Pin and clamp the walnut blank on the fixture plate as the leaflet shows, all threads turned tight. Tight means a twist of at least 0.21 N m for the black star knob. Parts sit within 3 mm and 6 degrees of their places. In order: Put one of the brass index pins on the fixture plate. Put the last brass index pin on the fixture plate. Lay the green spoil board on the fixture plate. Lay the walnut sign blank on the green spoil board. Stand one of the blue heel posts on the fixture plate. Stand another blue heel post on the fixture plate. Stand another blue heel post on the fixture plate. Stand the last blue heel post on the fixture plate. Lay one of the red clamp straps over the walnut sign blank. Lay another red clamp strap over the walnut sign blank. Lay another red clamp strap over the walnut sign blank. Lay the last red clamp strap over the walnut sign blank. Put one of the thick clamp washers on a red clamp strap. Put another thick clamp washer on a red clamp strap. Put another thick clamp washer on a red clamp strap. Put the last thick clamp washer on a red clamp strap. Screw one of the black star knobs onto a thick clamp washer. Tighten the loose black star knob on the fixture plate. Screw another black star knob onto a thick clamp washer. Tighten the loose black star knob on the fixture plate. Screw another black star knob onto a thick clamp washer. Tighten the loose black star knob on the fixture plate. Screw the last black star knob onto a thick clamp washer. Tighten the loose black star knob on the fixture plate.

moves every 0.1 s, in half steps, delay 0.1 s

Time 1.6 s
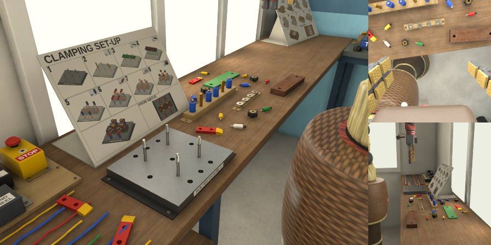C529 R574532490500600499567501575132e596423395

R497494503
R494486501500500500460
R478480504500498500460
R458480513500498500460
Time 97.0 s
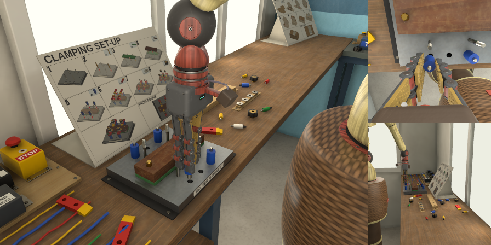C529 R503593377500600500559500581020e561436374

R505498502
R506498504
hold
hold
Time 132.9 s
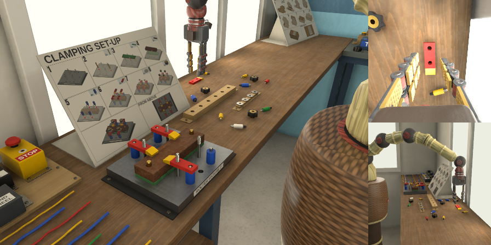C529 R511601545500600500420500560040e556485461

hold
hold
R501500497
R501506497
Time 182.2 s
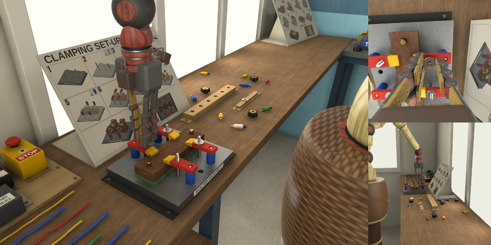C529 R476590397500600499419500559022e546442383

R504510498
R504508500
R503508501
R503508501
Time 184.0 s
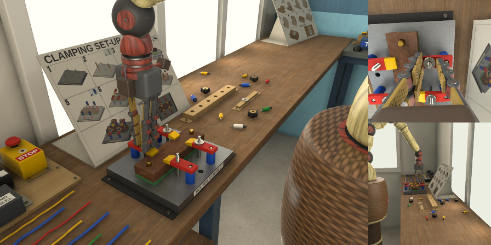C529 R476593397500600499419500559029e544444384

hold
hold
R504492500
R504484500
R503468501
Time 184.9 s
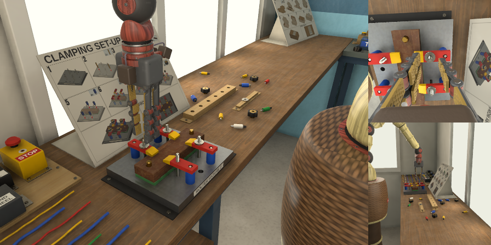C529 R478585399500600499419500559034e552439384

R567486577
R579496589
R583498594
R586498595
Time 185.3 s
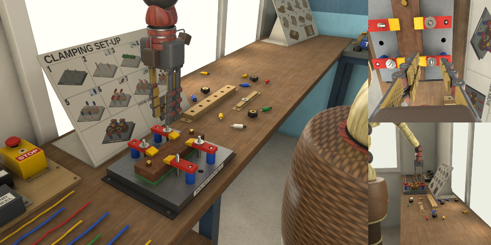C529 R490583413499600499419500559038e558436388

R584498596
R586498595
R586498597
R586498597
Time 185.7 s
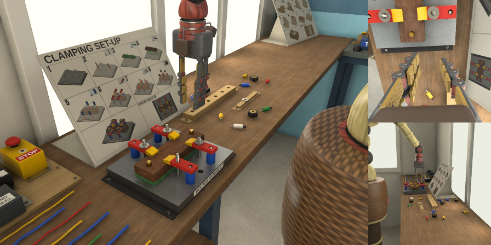C529 R507583434499600498419500559038e566435396

R586498597
R585498597
R584498596503500497500
R584500596
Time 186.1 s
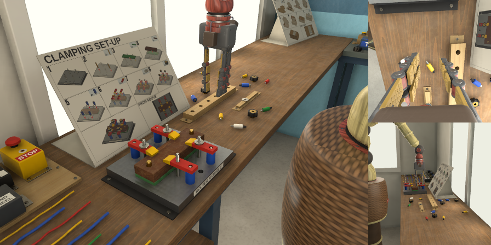C529 R524582455499600498419500559038e573435404

R585504597504502498500
R586512597
R583520594
R574536585
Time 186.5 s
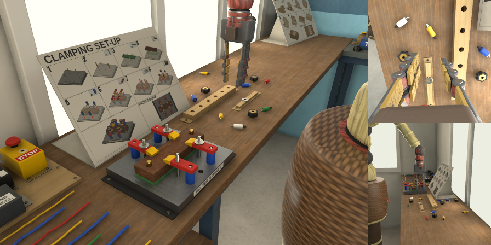C529 R541584475499600499420500559038e578437414

R564550572
R541556547
R522552525
R508534507
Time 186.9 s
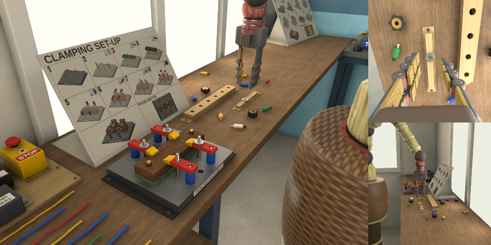C529 R554595492499600499420500559038e580446429

R502516499
hold
R501500497
hold
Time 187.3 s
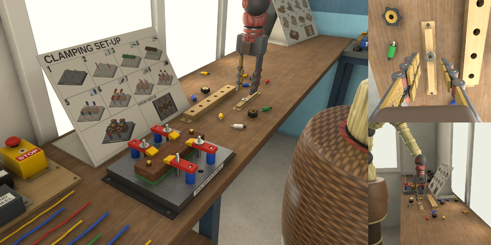C529 R555599492499600499420500559038e580447430

hold
hold
hold
R498496496
R497496495
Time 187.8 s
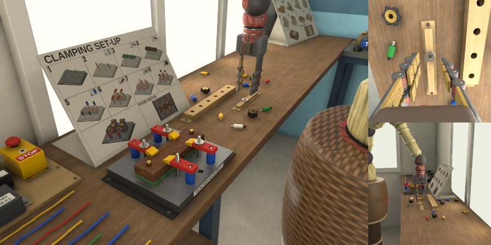C529 R555599492500600500420500559038e579448431

R497496495
hold
hold
R501504497
R501512497
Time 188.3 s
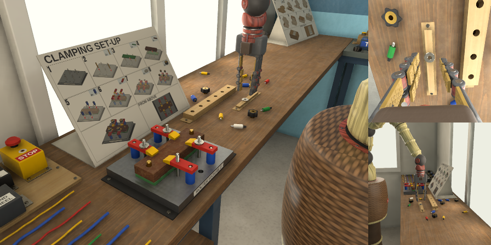C529 R555599492500600500420500559038e579448430

R498526496
R498536496
R499530498
R499516498
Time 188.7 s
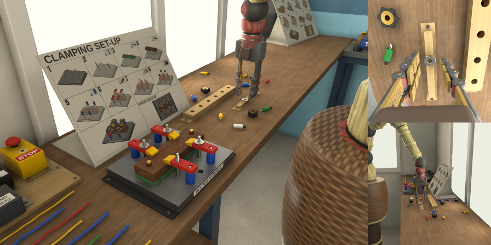C529 R555606492500600499420500559038e578452434

R501502497
hold
hold
R499496498502500499475
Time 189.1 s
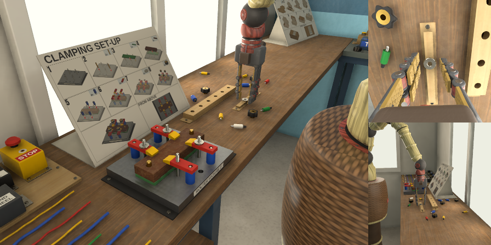C529 R555607492500600500420500559038e578452435

hold
hold
hold
hold
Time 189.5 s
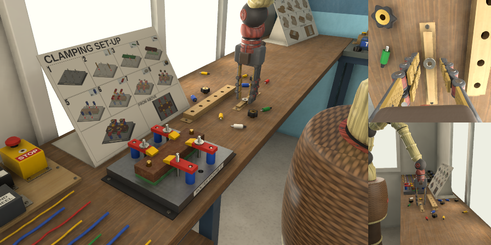C529 R554607492500600500420500559036e577452434

hold
hold
hold
hold
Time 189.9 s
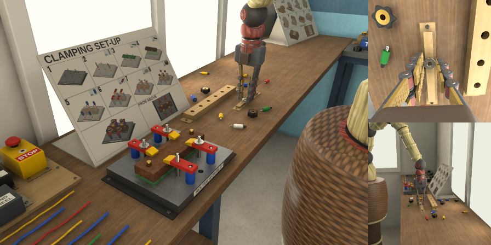C529 R554607492500600500420500559022e577452434

hold
hold
hold
R501492497
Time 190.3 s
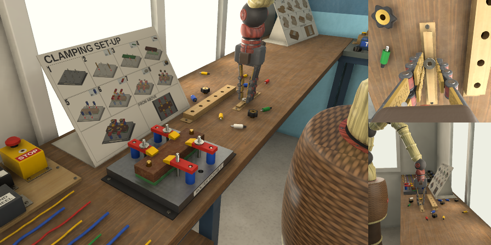C529 R554607492500600500420500559022e577452434

R501482497
R497460495
R493438485
R480420461
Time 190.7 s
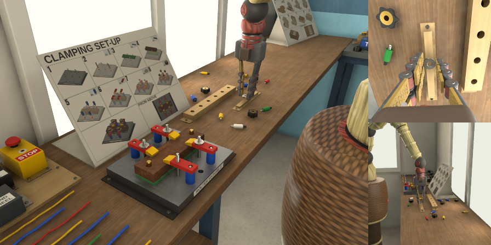C529 R554602491500600501420499559022e578450432

R468414435
R455424413
R446442397
R440462389
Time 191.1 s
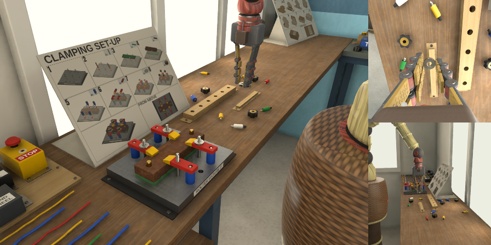C529 R547586477500600501420499559022e579439416

R437472388
R438482385
R437488384
R437494384
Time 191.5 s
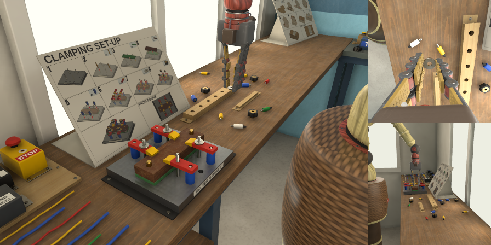C529 R532581450501600502420500559022e578432398

R437496384
R439500383
R438500385
R438500385
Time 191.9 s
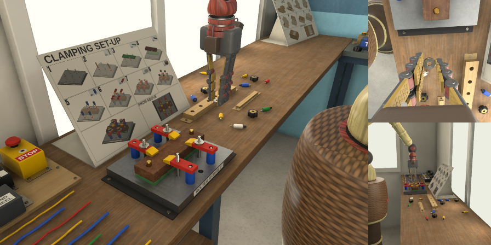C529 R521580428501600502420500559022e577431390

R438498385495500503500
R440498384
R440498384
R442500388
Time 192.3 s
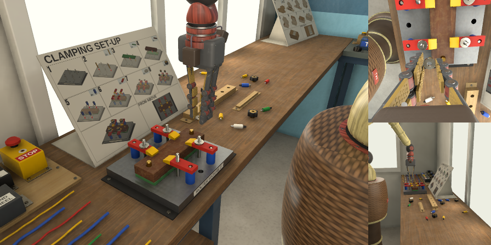C529 R507580401501600501420500559022e571431381

R445504395
R457514416
R469522442
R486522469
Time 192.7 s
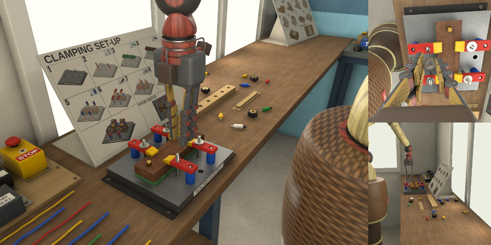C529 R498583384501600501420500559022e566432376

R496512491
R504504498
R504500500
hold
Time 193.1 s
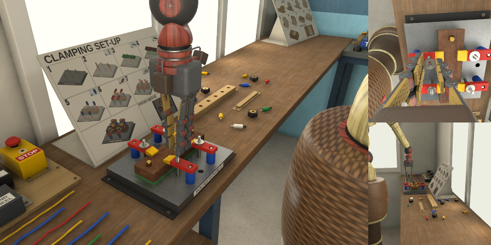C529 R497585382500600500420500559022e562434375

hold
hold
hold
R503496503
hold
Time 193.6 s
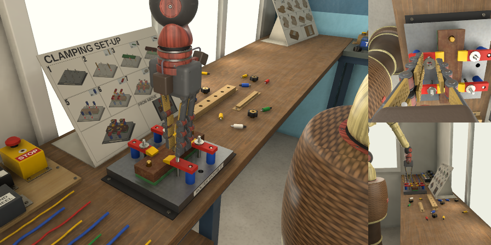C529 R496586382500600500420500559022e562434375

R505498502
R504498500
hold
hold
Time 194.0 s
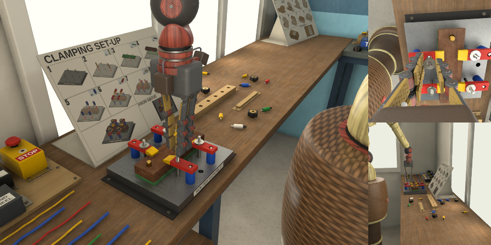C529 R497586382500600500420500559022e562434376

R503502501
R503506501
R503508501
R503508501
R504508500
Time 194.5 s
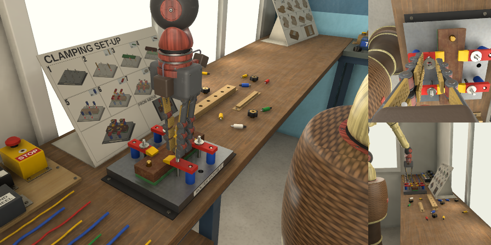C529 R497587382501600500420500559022e561435376

R504508500
R504508498
R504510500
R503510501
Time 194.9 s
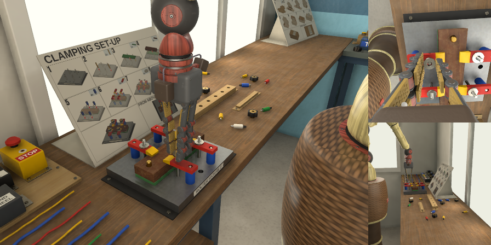C529 R497590382500600500420500559022e559436376

R503510501
R503508501
R504508500
R504508500
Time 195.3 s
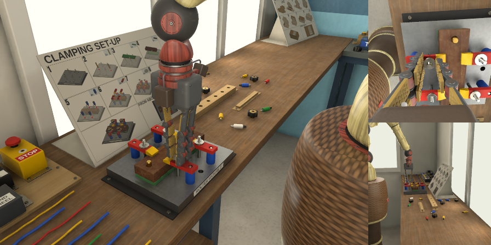C529 R497592382500600500420500559022e557437376

R504506500
R503496501
hold
hold
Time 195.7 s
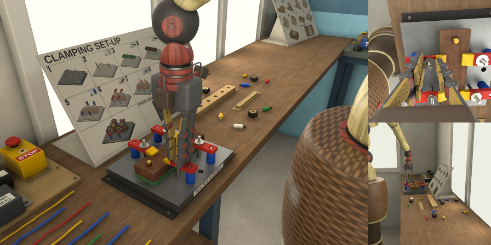C529 R497593382500600500420500559022e557438376

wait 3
R504496498500500500512
hold
hold
R503498501
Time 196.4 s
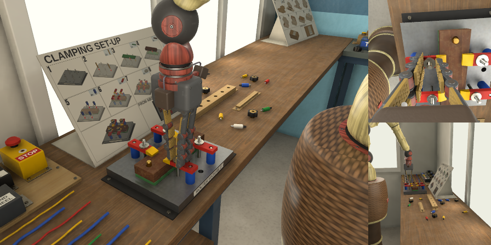C529 R497593382500600500420500559022e557438376

hold
hold
hold
hold
R504492500
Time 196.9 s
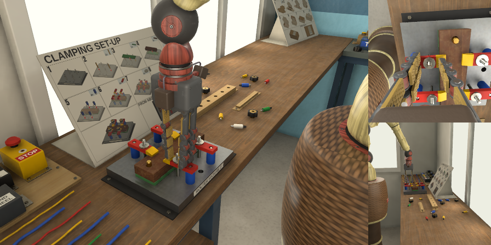C529 R497593382501600500420500559034e557438376

R505484502500500500516
R513472514500498500500
R526464532500496500500
R547470560500492500500
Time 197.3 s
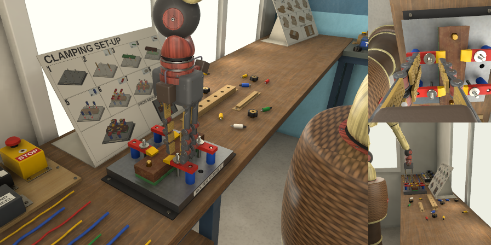C529 R499589385501600500419501558034e561435377

R565482583500486500500
R576492597502484499500
R578496603502482499500
R579498604502478499500
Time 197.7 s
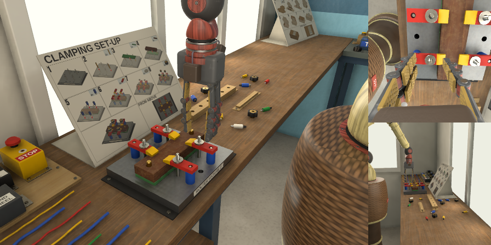C529 R511587402500600499414500550050e569433382

R580500606504476498500
R582498605504476498500
R582498605504478498500
R582498605504478498500
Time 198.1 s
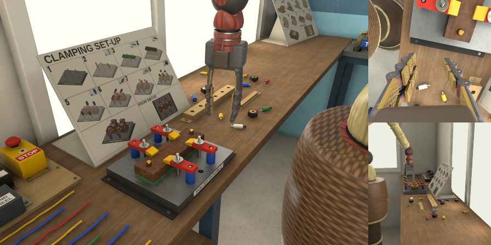C529 R527587425500600499406500535050e576432389

R580498606504476498500
R579500604504478498500
R579506604504480498500
R577518599504482498500
